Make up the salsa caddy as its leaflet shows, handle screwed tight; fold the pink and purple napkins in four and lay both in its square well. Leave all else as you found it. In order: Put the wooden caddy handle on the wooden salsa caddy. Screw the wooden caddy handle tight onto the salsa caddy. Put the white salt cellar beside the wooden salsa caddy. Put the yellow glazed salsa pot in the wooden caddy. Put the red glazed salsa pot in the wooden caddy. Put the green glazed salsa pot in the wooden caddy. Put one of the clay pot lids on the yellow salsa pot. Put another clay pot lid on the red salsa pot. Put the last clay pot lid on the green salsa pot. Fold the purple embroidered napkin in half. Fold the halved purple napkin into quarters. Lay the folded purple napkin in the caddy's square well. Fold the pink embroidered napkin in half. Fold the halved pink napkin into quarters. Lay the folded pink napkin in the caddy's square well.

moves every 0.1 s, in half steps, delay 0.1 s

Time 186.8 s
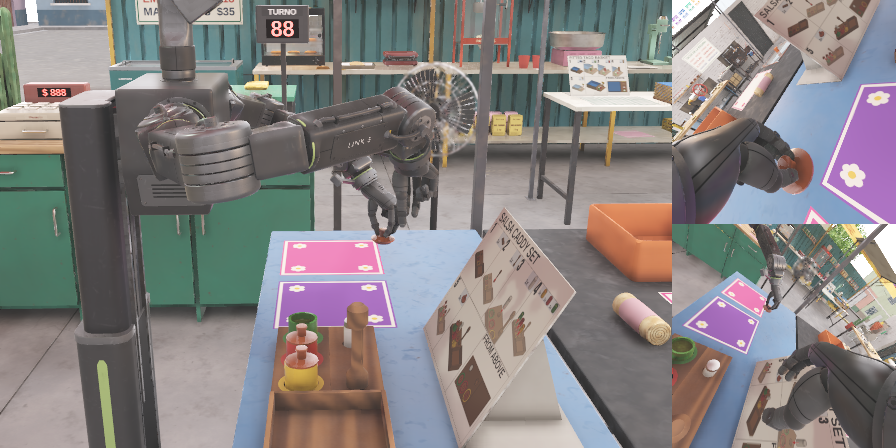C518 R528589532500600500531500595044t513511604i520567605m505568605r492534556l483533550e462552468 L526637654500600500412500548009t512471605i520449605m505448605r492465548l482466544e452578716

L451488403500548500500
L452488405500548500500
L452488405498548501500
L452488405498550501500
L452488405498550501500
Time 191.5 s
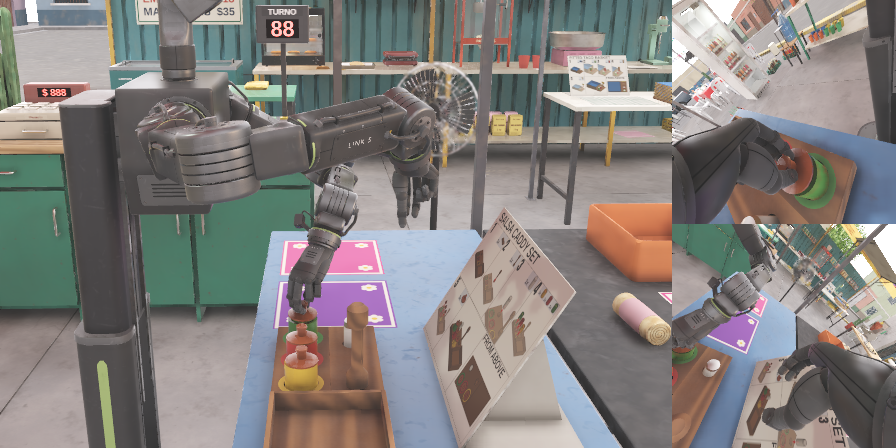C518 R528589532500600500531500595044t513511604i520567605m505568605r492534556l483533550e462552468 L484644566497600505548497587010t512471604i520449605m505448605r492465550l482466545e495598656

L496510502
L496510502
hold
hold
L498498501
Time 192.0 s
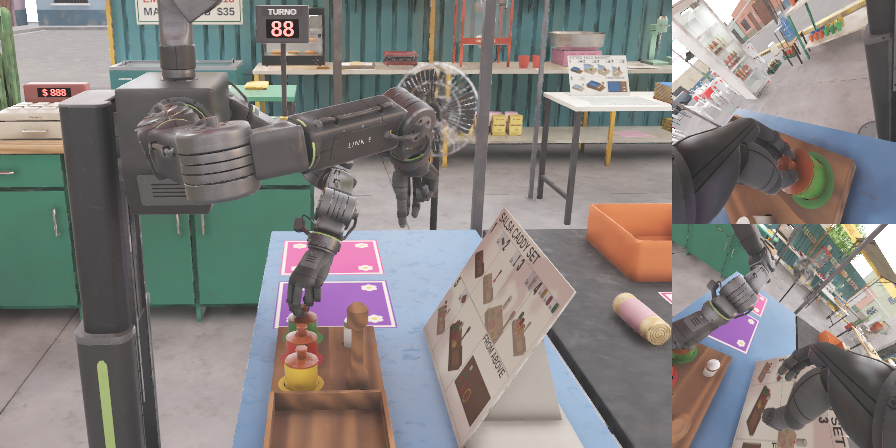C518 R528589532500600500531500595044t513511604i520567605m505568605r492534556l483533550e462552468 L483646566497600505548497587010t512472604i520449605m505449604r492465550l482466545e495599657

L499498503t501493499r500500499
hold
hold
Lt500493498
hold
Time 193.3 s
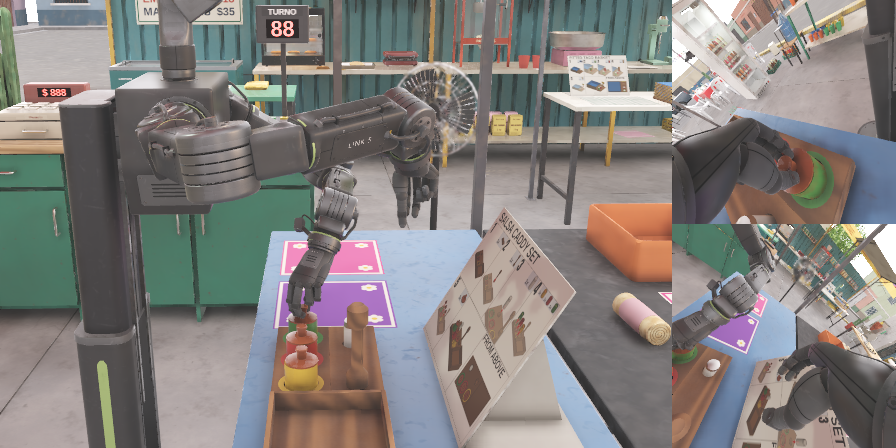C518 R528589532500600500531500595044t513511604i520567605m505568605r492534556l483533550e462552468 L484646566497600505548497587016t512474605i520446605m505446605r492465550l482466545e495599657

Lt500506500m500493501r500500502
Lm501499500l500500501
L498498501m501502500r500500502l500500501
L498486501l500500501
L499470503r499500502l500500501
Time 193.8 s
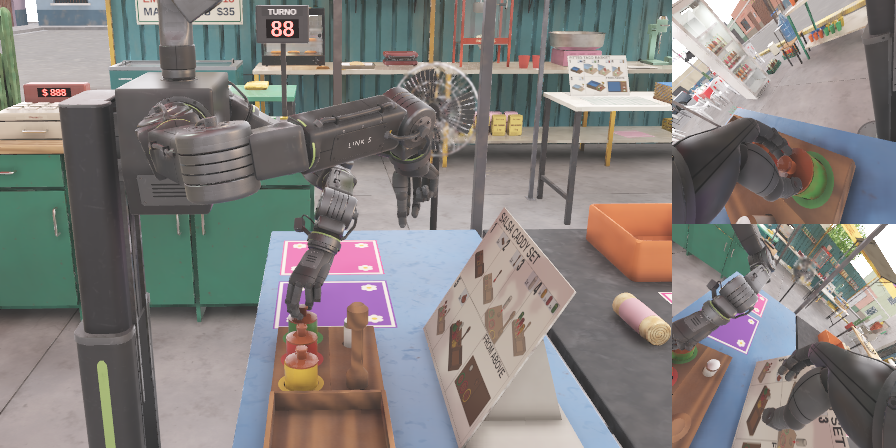C518 R528589532500600500531500595044t513511604i520567605m505568605r492534556l483533550e462552468 L484646566497600505548497587028t512482605i520441605m506440605r492465552l482466547e495599657

L500452504500498500500l500500501
L501442508500494500500l500500501
L506448519500482500500r500500501l500500501
L514462531500470500500
L518484542500462500500r500501501
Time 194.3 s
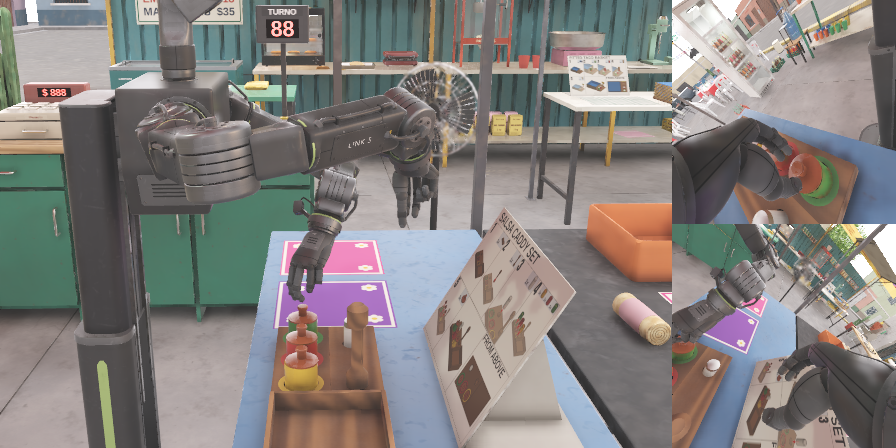C518 R528589532500600500531500595044t513511604i520567605m505568605r492534556l483533550e462552468 L485637567497600505543497590028t512482605i520441605m506440605r491465554l482466548e496595658

L523500547499458498500l500501501
L523512549499456498500
L523516547499456498500r500501501
L523518547500456500500
L523516547500456500500l501500501
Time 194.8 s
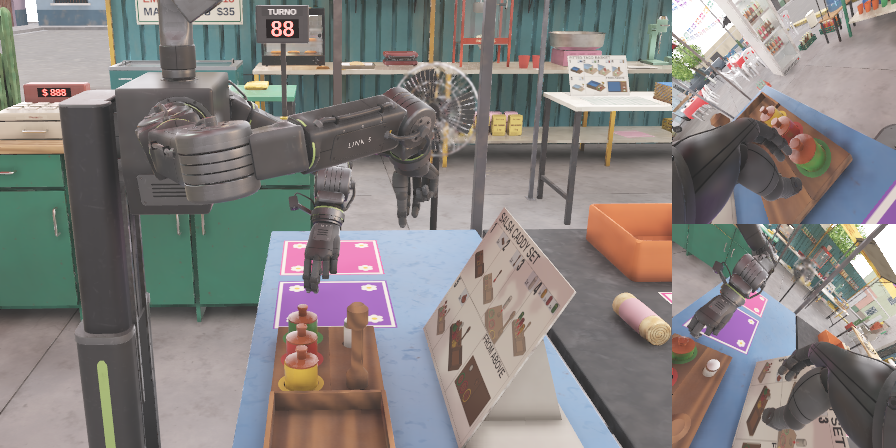C518 R528589532500600500531500595044t513511604i520567605m505568605r492534556l483533550e462552468 L490637576497600503514497599028t512482605i520441605m506440605r491466555l481467549e492596670

L523516547502456499500
L523516547501454497500
L523518547501454497500
L523518547499456498500
L522528545500458500500
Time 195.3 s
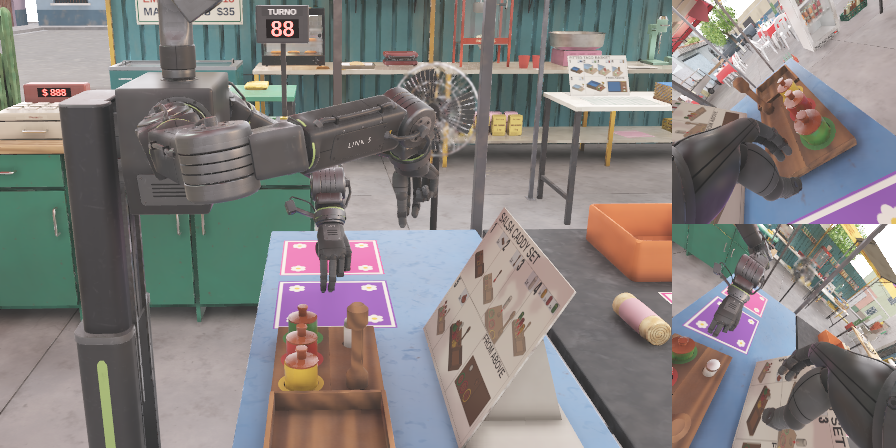C518 R528589532500600500531500595044t513511604i520567605m505568605r492534556l483533550e462552468 L495641585496600502482497598028t512482605i520441605m506440605r491467556l482467550e486598681

L520536541502462499500
L515542529501472497500
L507540517
L501528508
L500516504500498500500
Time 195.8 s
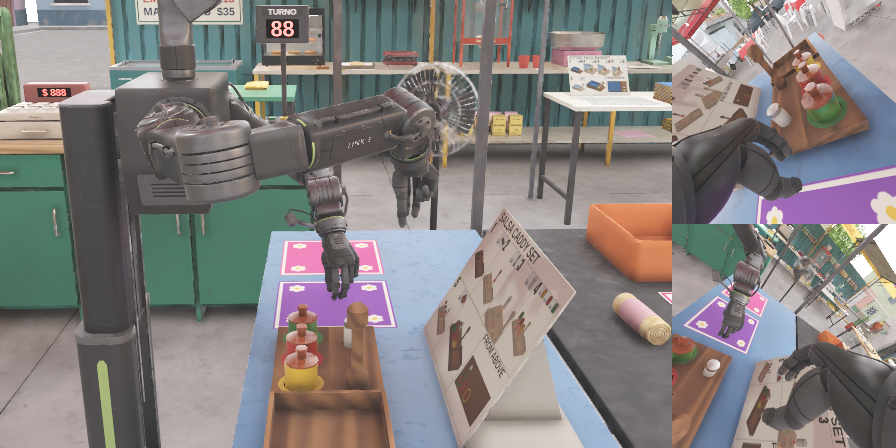C518 R528589532500600500531500595044t513511604i520567605m505568605r492534556l483533550e462552468 L499649592496600502461497592028t512482605i520441605m506440605r491467556l482467550e479602686

hold
hold
L496498502
hold
B497502500
B490508500
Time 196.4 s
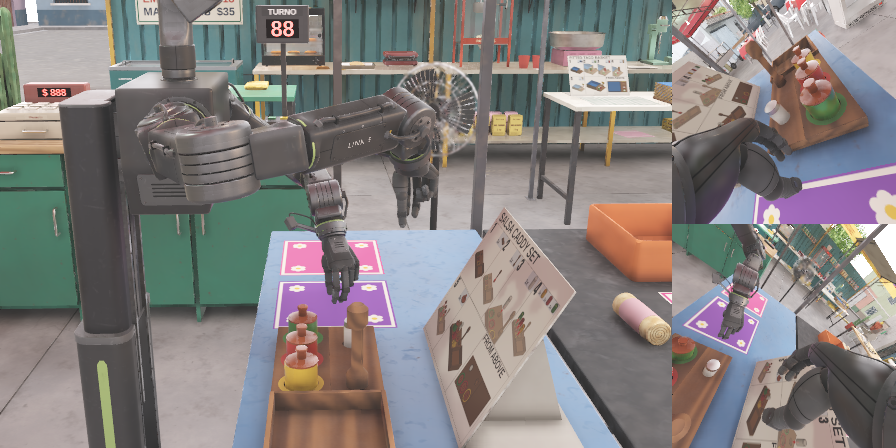C518 R528589532500600500531500595044t513511604i520567605m505568605r492534556l483533550e462552468 L498650592496600502461497592028t512482605i520441605m506440605r491467556l482467550e478603686

B479516500
B468524499
B459531499
B453536499
B450538500
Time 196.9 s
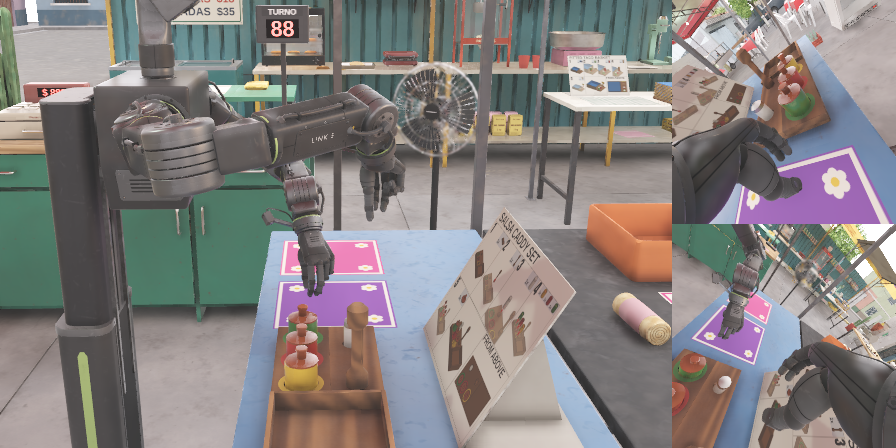C518 R512589543500600500531500595044t513511604i520567605m505568605r492534556l483533550e448552477 L483650603496600502461497592028t512482605i520441605m506440605r491467556l482467550e465603696

B450538499
B452537499
B457533499
B464527500
B474520500
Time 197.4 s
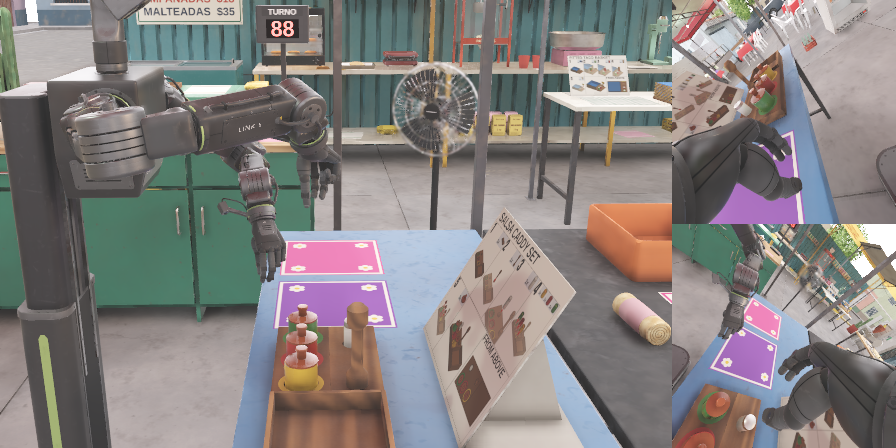C518 R487589561500600500532500595044t513511604i520567605m505568605r492534556l483533550e423552496 L458650621496600502461497592028t512482605i520441605m506440605r491467556l482467550e440603714

B485512500
hold
hold
hold
hold
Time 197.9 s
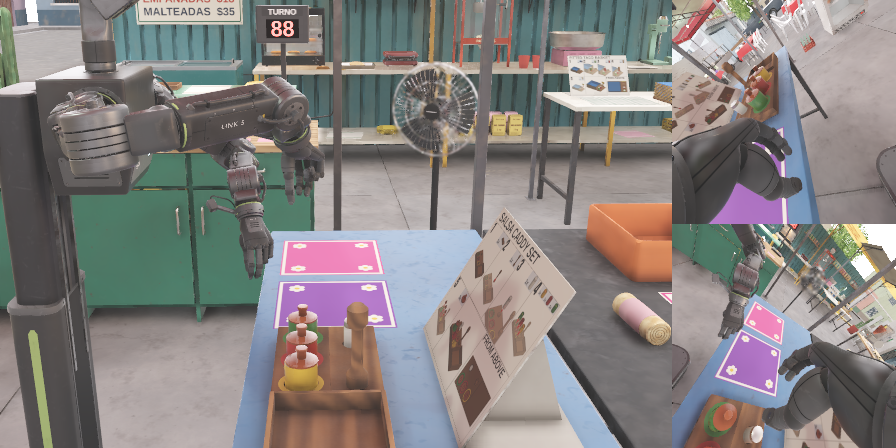C518 R482589564500600500532500595044t513511604i520567605m505568605r492534556l483533550e416552501 L453650624496600502461497592028t512482605i520441605m506440605r491467556l482467550e432603719

hold
hold
hold
hold
hold
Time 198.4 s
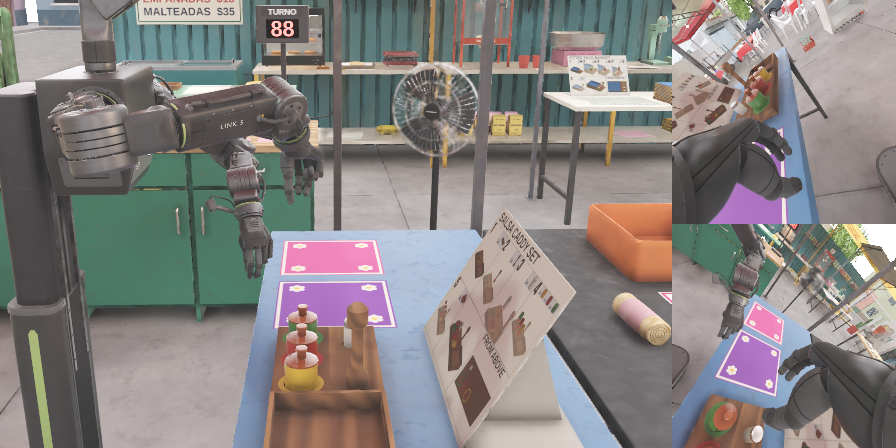C518 R482589564500600500532500595044t513511604i520567605m505568605r492534556l483533550e415552501 L453650625496600502461497592028t512482605i520441605m506440605r491467556l482467550e432603719

hold
hold
R493510509500506500500t500502500i500498500m500498500 L501498513500490500500t501502500i500498501m500498501
R490526517500514500500t500506499m500497499 L509498525500478500500t501506500i500494501m500494501
R486554532498526501500t500502500m500498500 L517498539499466498500i500494500
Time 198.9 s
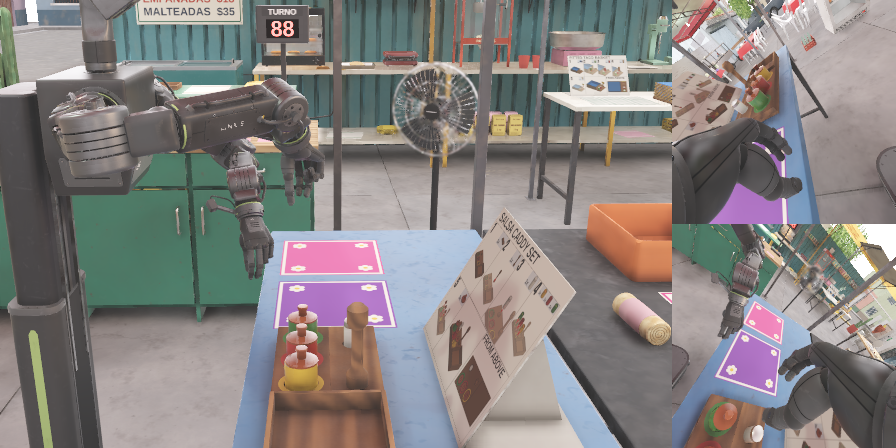C518 R482590565500600500533500594042t513512604i520567605m505567605r492534556l483533550e415552501 L453650625496600502459497591031t512482605i520439606m506439605r491467556l482467550e432603719

R480574544498534501500t500506499i500497500m500497499r500500499l500500499 L521498548501458497500m500496500
R475588552498540501500t500499500i500500501m500501500r499500500l499500500 L523498553501454497500
R472592556499544498500m500501500 L523496553502452499500
R470596557499546498500t500497501i500501500 L525496552502452499500
R470596557500546500500l501500500 L525498552502452499500
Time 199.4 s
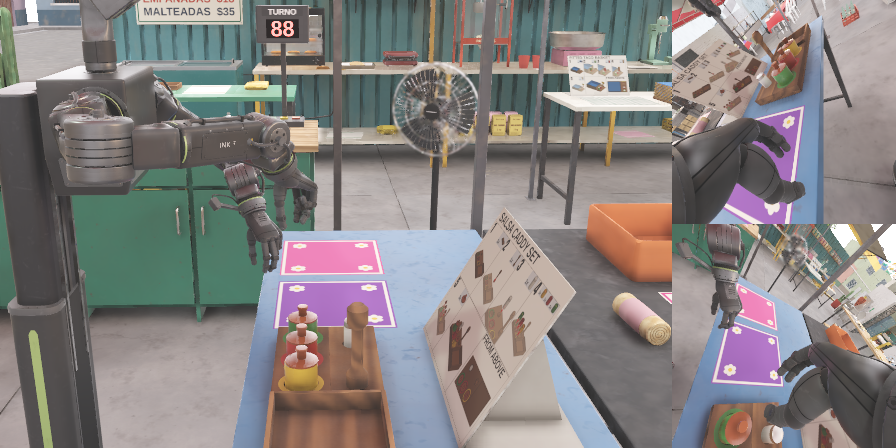C518 R478606574499600498556502583039t513514604i520566606m505566605r491534555l482533550e415555501 L458649635496600501434497575040t513487605i520434605m506434606r491467556l482467550e426604725

R473596558500546500500r501500500l501500500 L525498552501452497500
R473596558500546500500e558526527 L523498553501452497500
R473596558500546500500 L524498555504452498500
R473596558500546500500 L525504552504452498500
R473596558499546498500 L523522547502458499500
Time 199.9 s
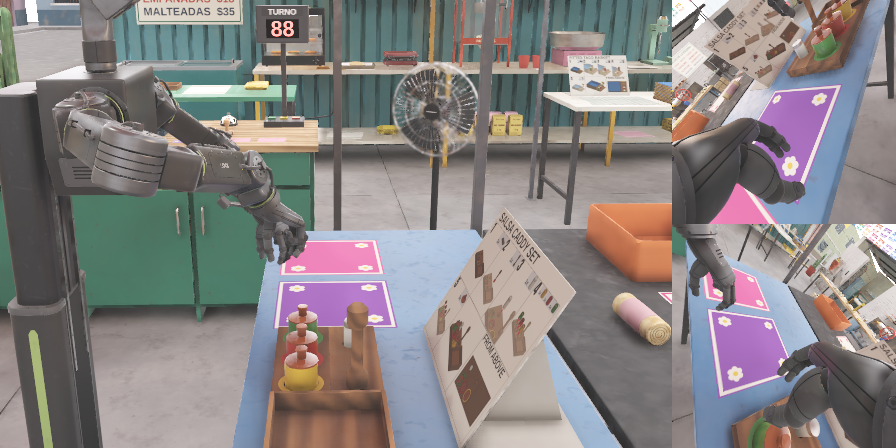C518 R473627585497600498580504560040t513513605i520566605m505566605r492534556l482533550e424560505 L463649646497600501412497548040t513487605i520434605m506434606r491467556l482467550e421604728

R474596555501544497500 L517540539502464499500
R476594550501540497500 L509550525502478499500e486514497
R479592542502534499500 L503548512502488499500e491512495
R484586529500524500500 L500534504
R490578517500514500500e520550537 L498518501
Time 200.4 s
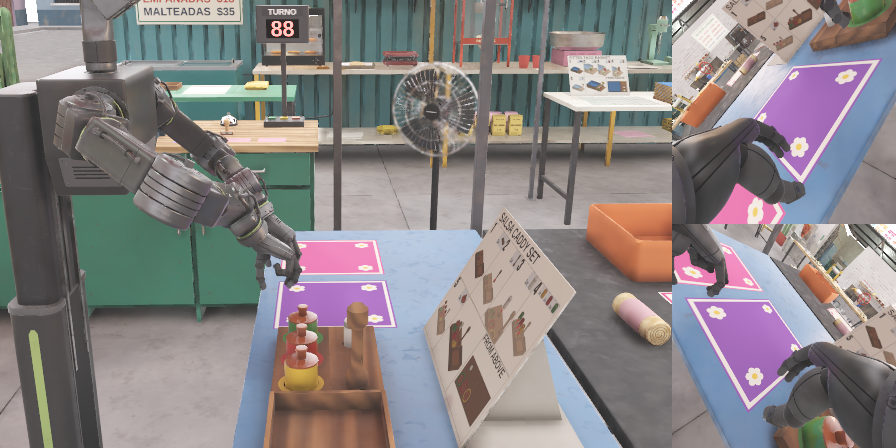C518 R469647595497600499594503535040t513513605i520566605m505566605r492534556l482533550e437575515 L467657652496600501404496529040t513487605i520434605m506434606r491467556l482467550e417607729

R495564509
R495550504
R496532500499502498500
R497516499
hold
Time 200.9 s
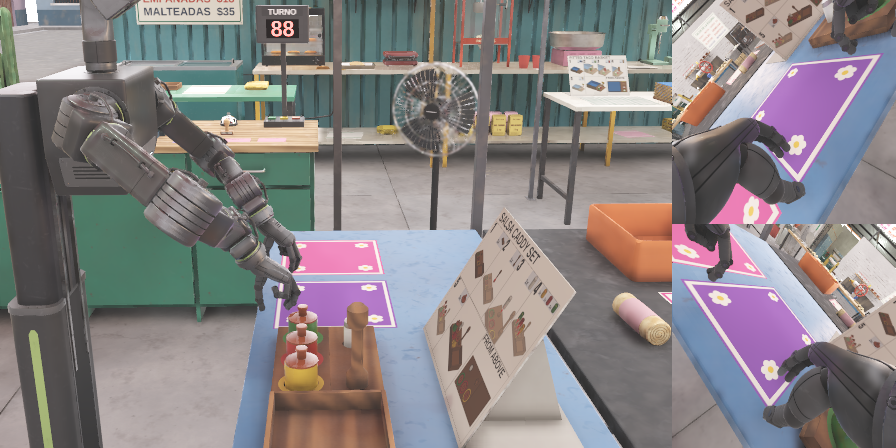C518 R468658597497600499595503530040t513513605i520566605m505566605r492534556l482533550e439583521 L467659652497600501404496529040t513487605i520434605m506434606r491467556l482467550e417607728

R500500500500500500500
hold
R498498501
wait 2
R498498501 L497500499
hold
R498498501
hold
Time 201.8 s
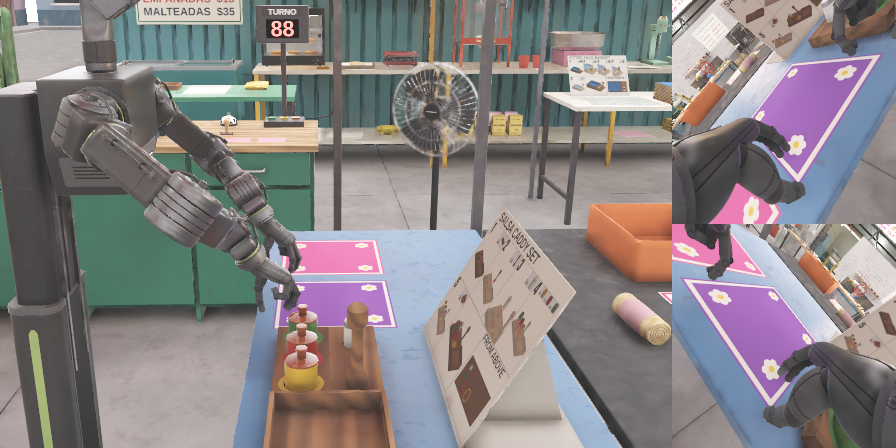C518 R468658597497600499595503530040t513513605i520566605m505566605r492534556l482533550e439583521 L467659652497600501404496529040t513487605i520434605m506434606r491467556l482467550e417607728

hold
R498508501 L497508499
R498520501 L497520499
R498532501 L497530499
R497536499 L498536501
R497534499 L498534501
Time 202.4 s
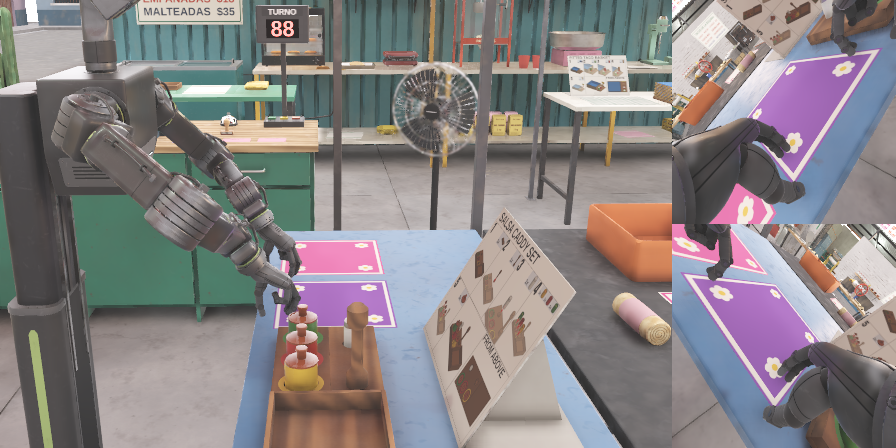C518 R468662597497600499595503530040t513513605i520566605m505566605r492534556l482533550e439585522 L467662651497600501404496529040t513487605i520434605m506434606r491467556l482467550e416608728

R498526501 L498528501
R496518502 L497516499
L497508499499500498500
hold
hold
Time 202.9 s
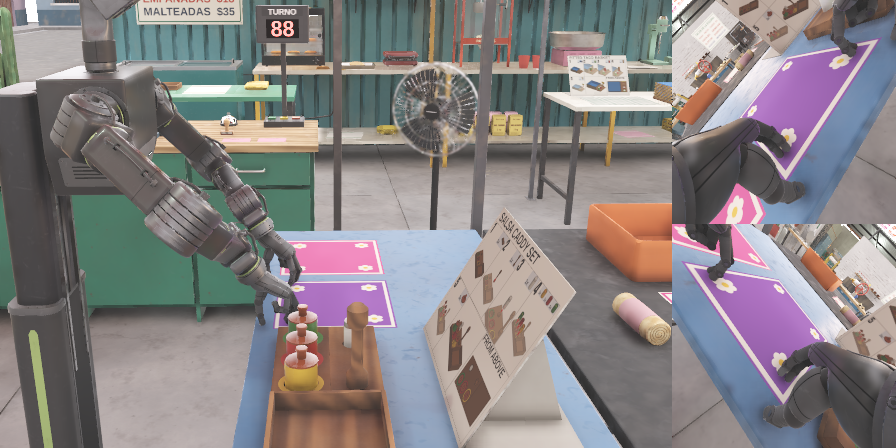C518 R468666597497600499595503530040t513513605i520565605m505566605r492534556l482533550e438588523 L467666651497600501404497529040t513487605i520434605m506435605r491467556l482467550e415610727

hold
R488502498 L487502501
R475502498m501500501 L476502500m499500500
R458504499e493504494 L458502499
R445504498 L445502500
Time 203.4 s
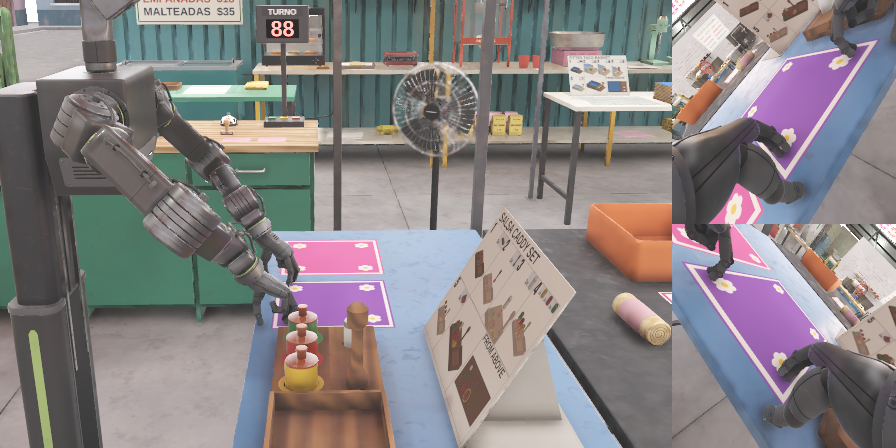C518 R466666597497600499595503530040t513513605i520566605m505566605r492534556l482533550e438588522 L465666651498600501404498529040t513487605i520434605m505434605r491467556l482467550e414610727

R437504497i501500500 L436502499
R436504497 L436502499i500501501m500500501
R442504497 L445502498
R454502498 L454502498
R468502497502500495500i500499500m499500500 L469502498498500494500i501501500e483500507
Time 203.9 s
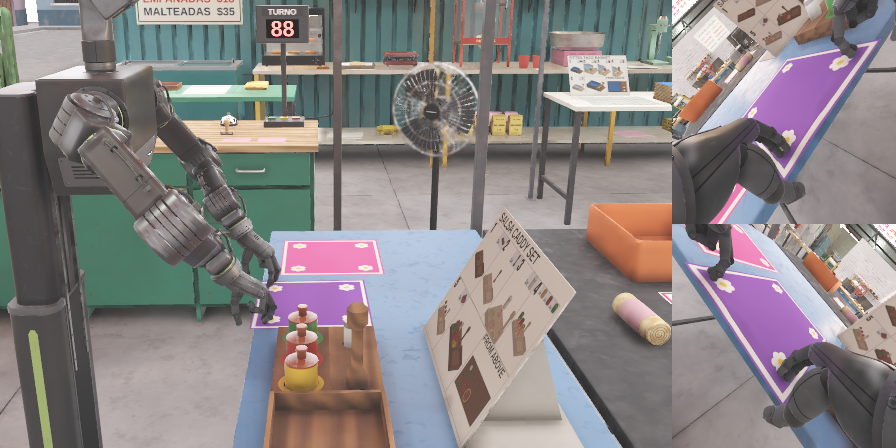C518 R454666597498600499595502530040t513513605i521566605m506566605r492534556l482533550e435591521 L453666651498600501404498529041t513488605i520434606m505434606r491467556l482467550e409611729

R480500498505500487500 L481502502496500486500e481498511
R488502497509500474500i499500500 L488502503492500473500m501500500
R490504498511500465500e473526492 L490504502488500464500
R491508500514500457500 L492506501488500457500
R493510499515500454500 L492510501487500455500
